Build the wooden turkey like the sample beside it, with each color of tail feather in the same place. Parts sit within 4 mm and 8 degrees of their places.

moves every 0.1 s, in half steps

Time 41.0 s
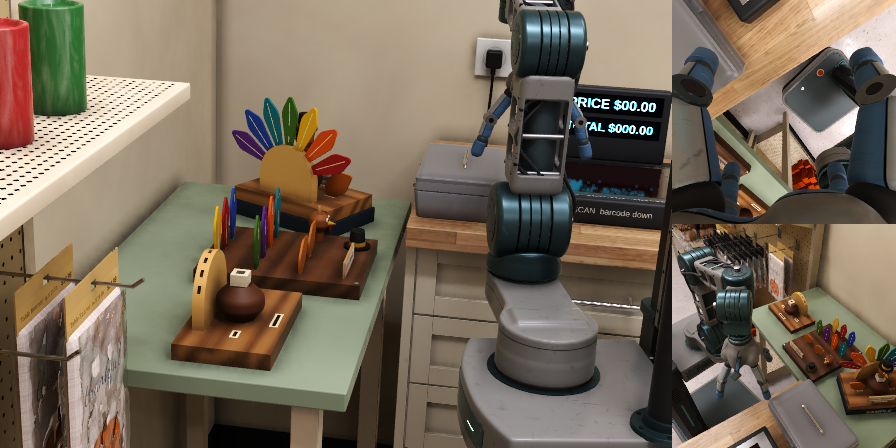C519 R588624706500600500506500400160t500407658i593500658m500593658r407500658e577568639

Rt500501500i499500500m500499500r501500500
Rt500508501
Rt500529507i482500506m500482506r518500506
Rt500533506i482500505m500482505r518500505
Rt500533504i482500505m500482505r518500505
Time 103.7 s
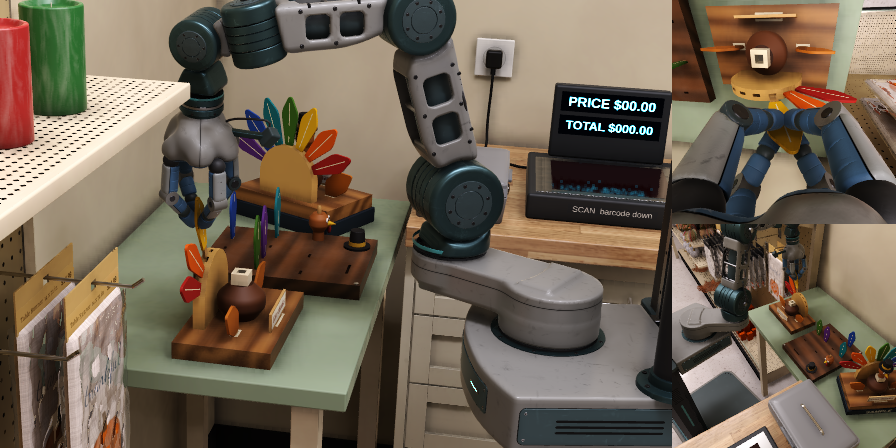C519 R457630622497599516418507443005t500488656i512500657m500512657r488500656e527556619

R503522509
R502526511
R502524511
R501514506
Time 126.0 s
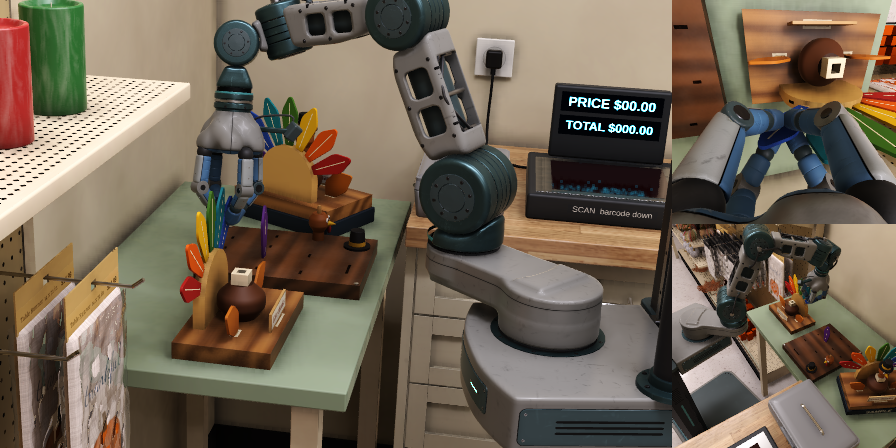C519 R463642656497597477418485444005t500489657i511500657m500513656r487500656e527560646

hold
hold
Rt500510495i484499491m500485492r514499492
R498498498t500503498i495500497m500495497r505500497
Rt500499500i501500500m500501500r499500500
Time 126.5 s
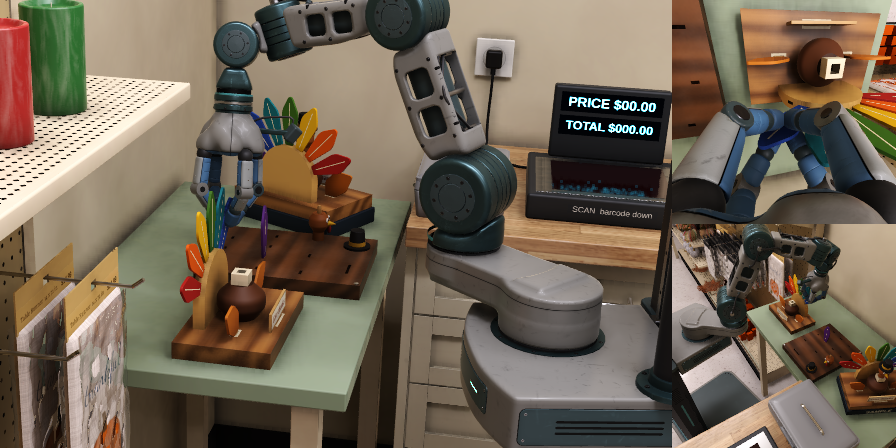C519 R463642655497597477418485444005t500488657i512500657m500513656r487500656e528560646

R498498498t500497500i503500500m500503500r497500500
R501498496t500495500i505500500m500505500r495500500
R500496498t500489500i511500500m500511500r489500500
R501484504t500488500i512500499m500512500r488500500
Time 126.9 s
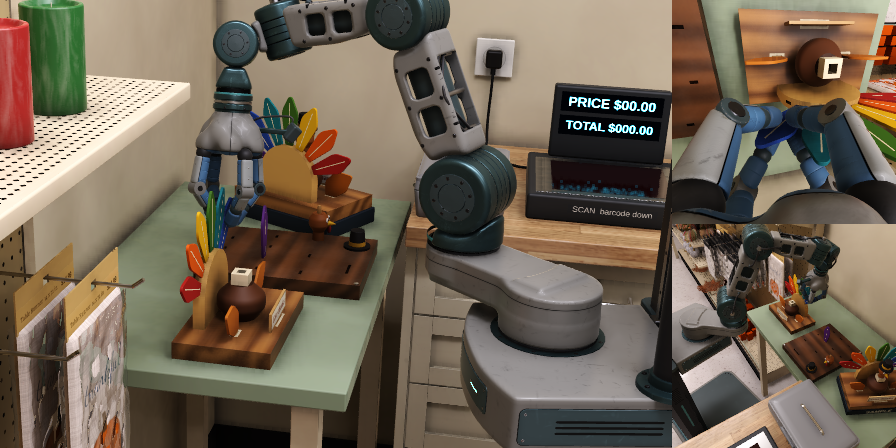C519 R463641655497597477418485444013t500484657i516500657m500517657r483500657e528560645

R502472513t500493501i508500500m500506501r494500501
R501464514502502500500i503500501
R501462514506502501500i500500501
R501466518516500501500t500501500
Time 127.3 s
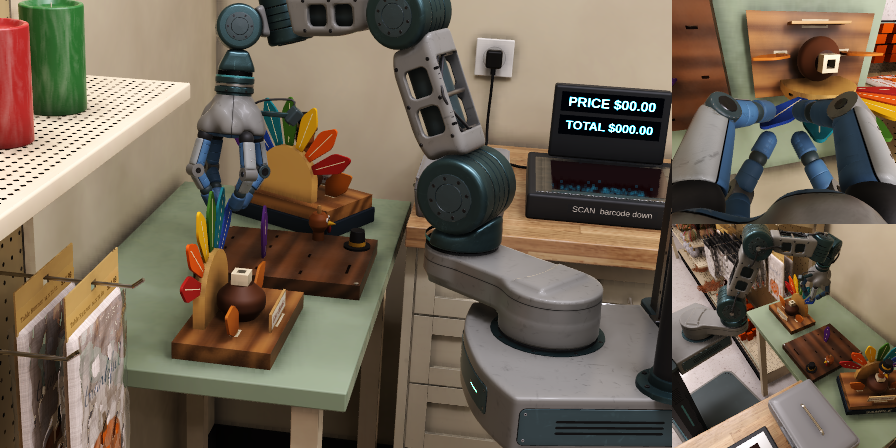C519 R463634658496598480418485445030t500475658i525500658m500525657r475500657e528559645

R500474522526500503500i499500500
R503484529532500506500
R510494534535500506500
R519506544538500505500
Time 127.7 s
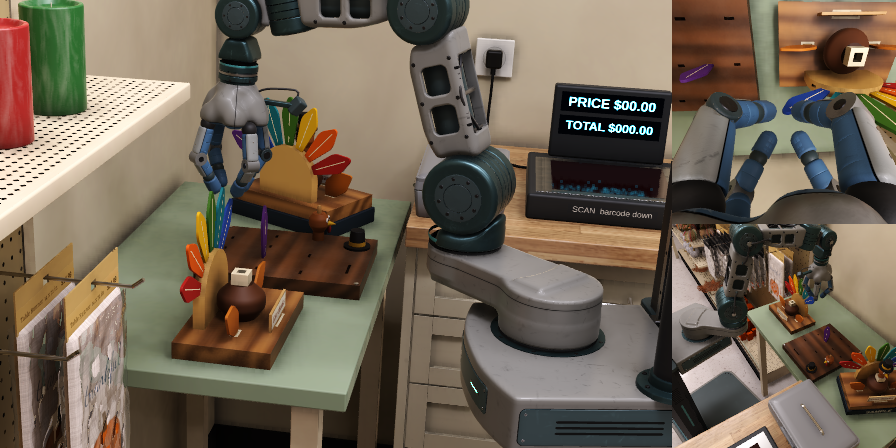C519 R464630664493600500418494442029t500476658i524500658m500524658r476500657e535556639

R523518551538500503500
R530532558537498498500
R536544561537498496500
R533548555538500494500
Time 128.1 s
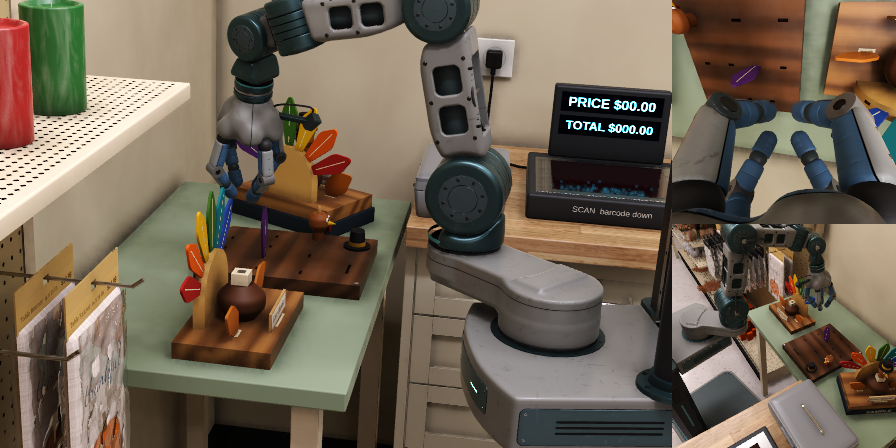C519 R469637676492597525419508442029t500476658i524500658m500524658r476500657e538555635

R528546546538500492500
R520542538538500491500
R515540531536500490500
R512536524532502489500
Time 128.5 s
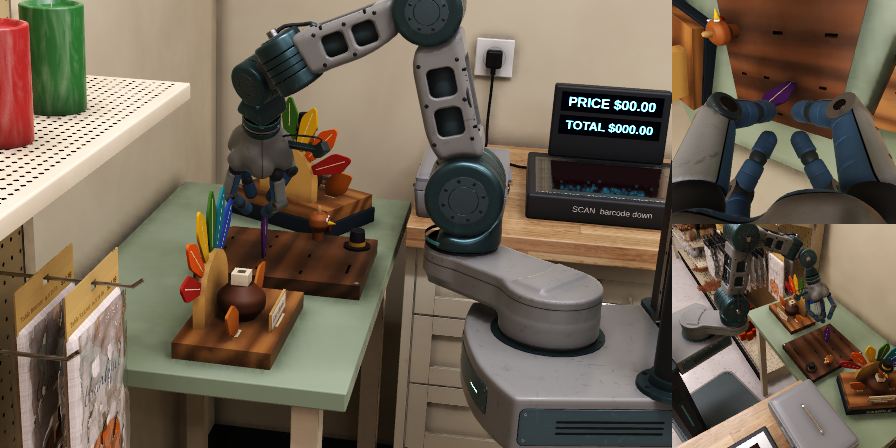C519 R474645685497587548420527447029t500476658i524500658m500524658r476500657e533556633

R509532520528502493500
R504520511517500495500
hold
hold
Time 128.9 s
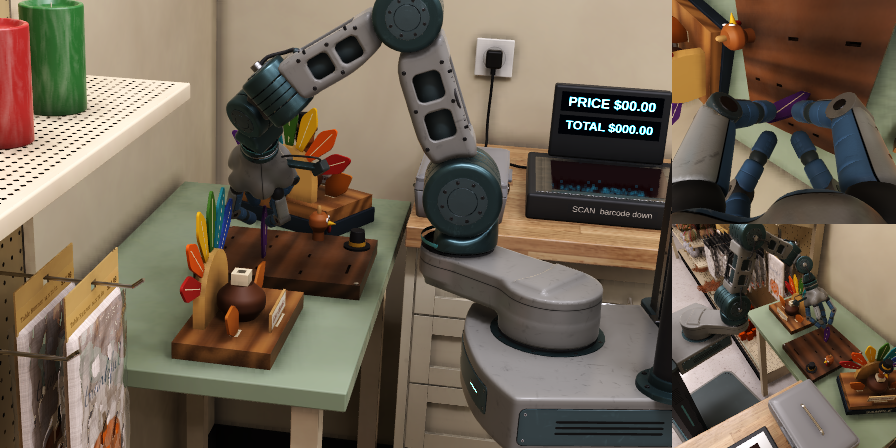C519 R475650688501581559421536451029t500476658i524500658m500524658r476500657e527557631

R501510508t500505500i495500500m500495500r505500500
R499522516
R500528522500502500500t500505500i495500500m500495500r505500500
R500528522t500505500i495500500m500495500r505500500
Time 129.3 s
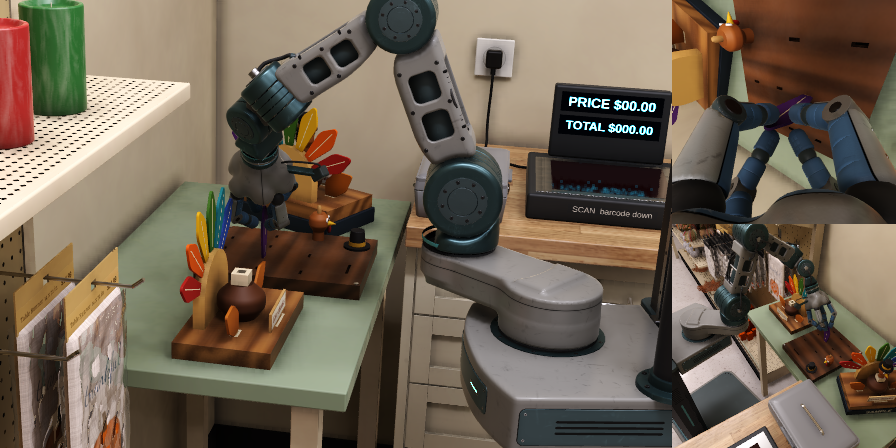C519 R475653691501581559421537452020t500480658i520500658m500520658r480500658e524559633

R501528518t500505500i495500500m500495500r505500500
R501524516t500505500i495500500m500495500r505500500
R502514511t500506500i495500500m500495500r505500500
R501504504t500506500i494500500m500495500r505500500
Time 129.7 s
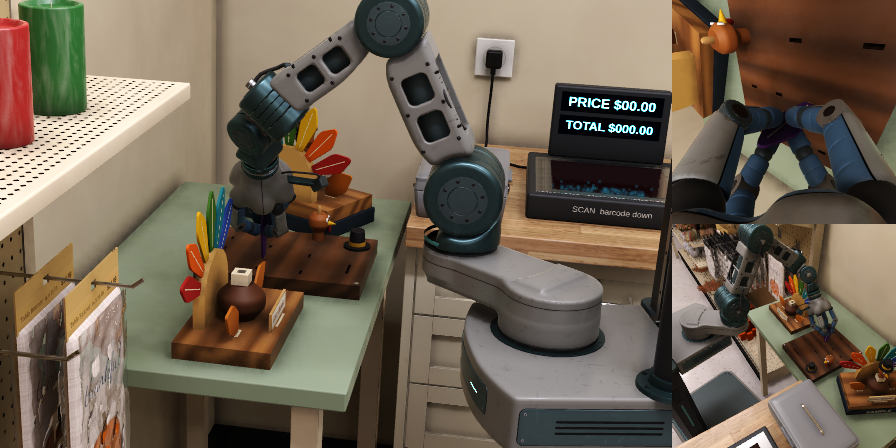C519 R475658695501581559420537452010t500486658i515500658m500515658r484500658e522560635

Rt500503499i496500498m500496498r505500498
R500498500t500507495i488500493m500487493r513500493
R500486500t500512491i480500487m500479487r521500486
R500470500t500514491i478500486m500478486r522500486
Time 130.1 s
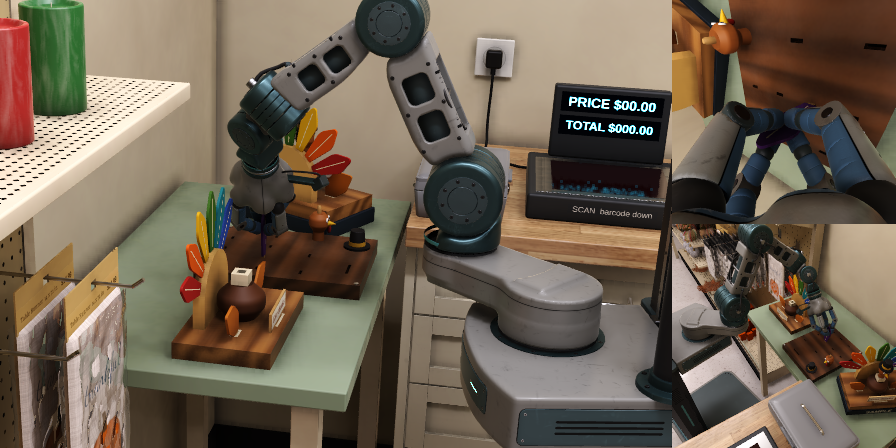C519 R475657695501581559420537452005t500488657i512500657m500513657r487500657e522560635

R498462498496500501500i480500488
R497464495489500502500m500480487
R495476491477500502500t500512493
R493488484467502502500
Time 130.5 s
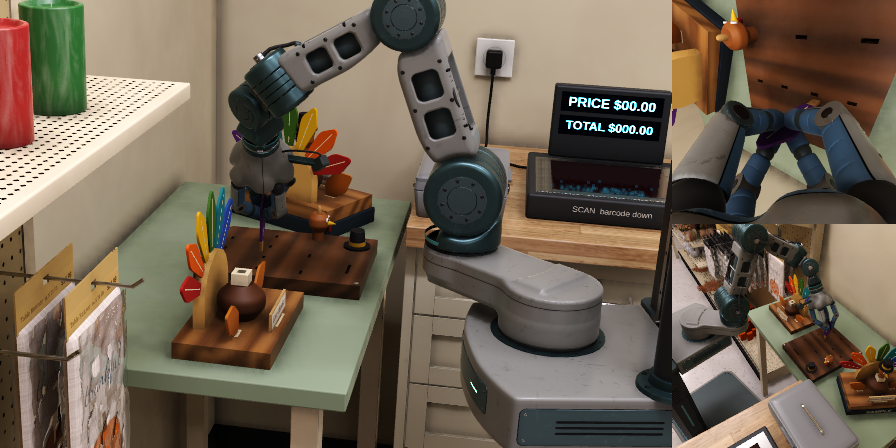C519 R475650693500585552420532449005t500489656i512500657m500512657r487500657e528558636

R489494480462502506500
R486496475460500505500
R485494469460500505500
R484496463460500505500
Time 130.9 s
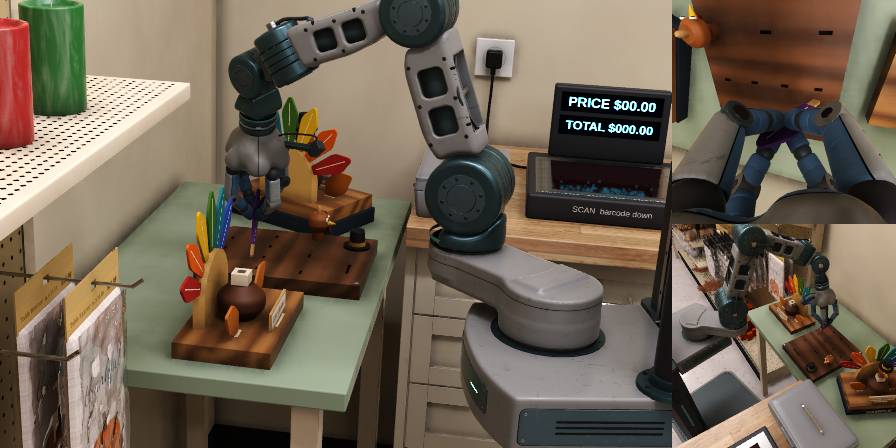C519 R472649687498596527419514443005t500489656i512500657m500512657r487500657e531558640

R481496458460500507500e511506532
R481494458460500507500e508508536
R484494465460500507500
R487498469460502507500
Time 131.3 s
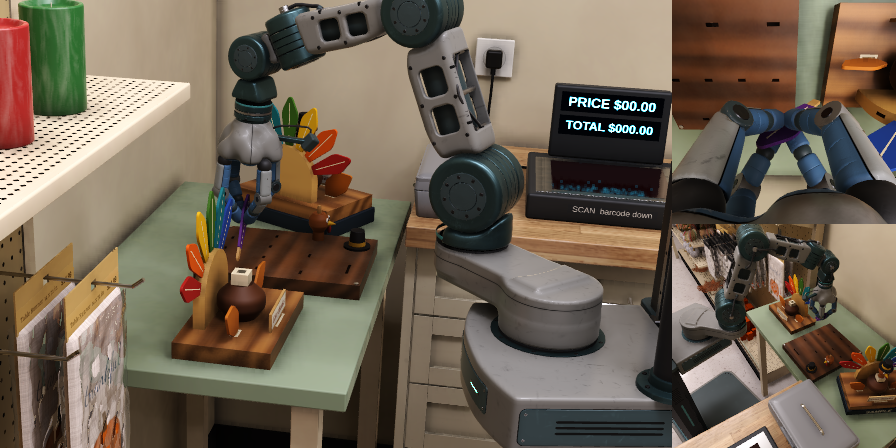C519 R468648678493600499419494442005t500489656i512500657m500512657r487500657e532559647

R490500476460502507500
R493500483460500507500
R494500487460500507500
R496502489460500507500
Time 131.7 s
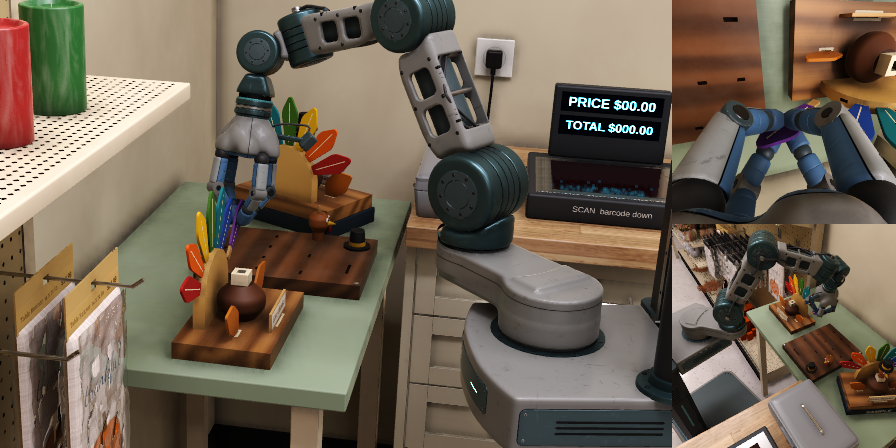C519 R466647673489596473419475447005t500489656i512500657m500512657r487500657e530564657

R498502489460500505500
R498504489466500506500
R500506490479500504500
hold
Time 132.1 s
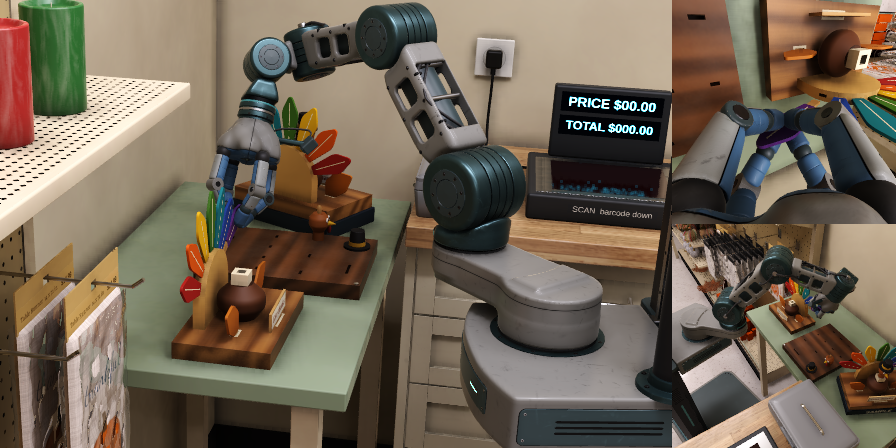C519 R465648671486587453420462453005t500489656i512500657m500512657r487500657e525572669

hold
R500500500498500500500
hold
hold
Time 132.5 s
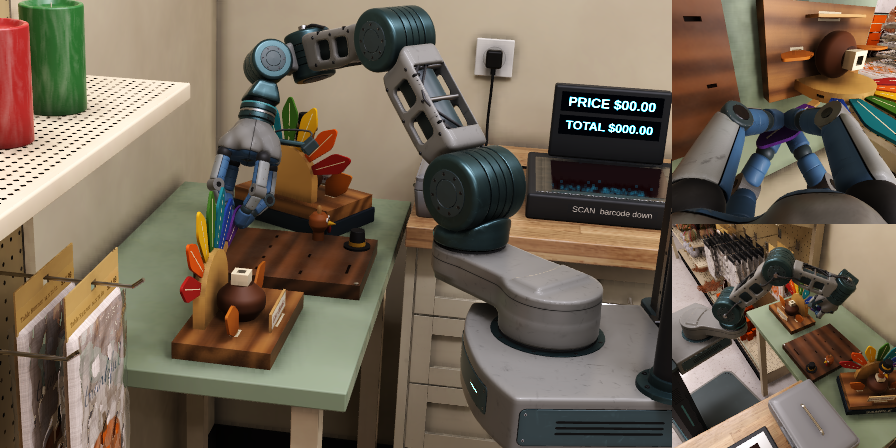C519 R466648671486587452420461454005t500489656i512500657m500512657r487500657e525573669

R499500496503502496500
R499502494507502495500
R500502490
R500502490502500498500
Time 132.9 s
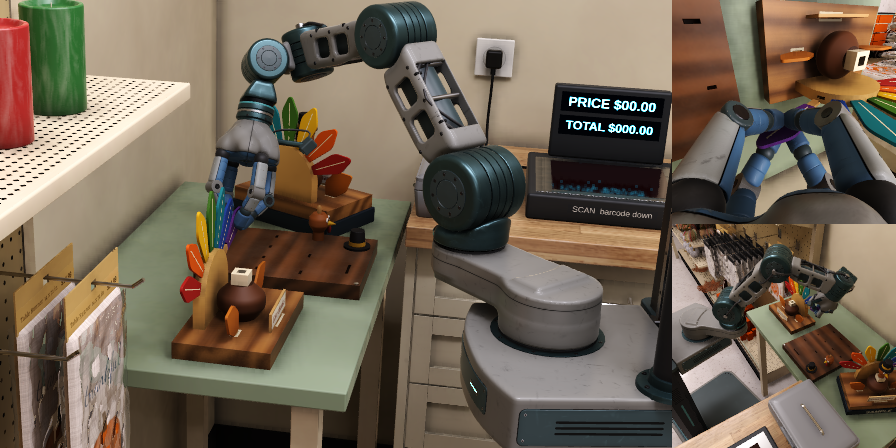C519 R466648669487588455419464453005t500489656i512500657m500512657r487500657e525571667

R497504491
R498506489
R497506483
R496508477
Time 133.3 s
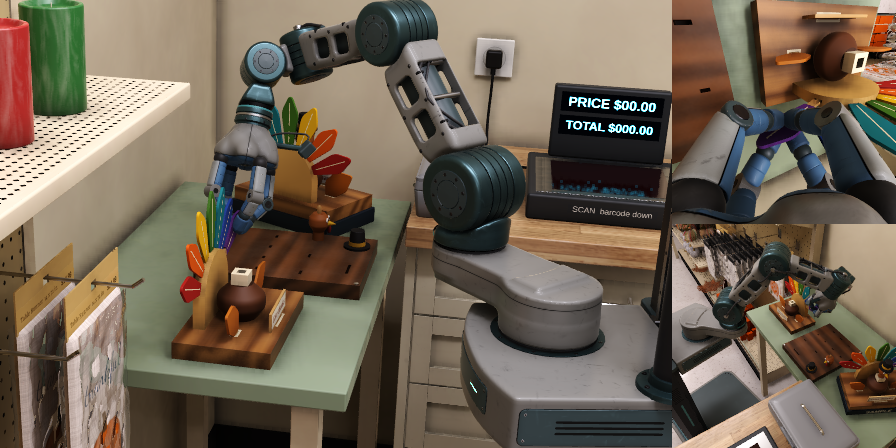C519 R465649667487588455419465454005t500489656i512500657m500512657r487500657e525570665

R494510475
R496510477
R499506486
hold
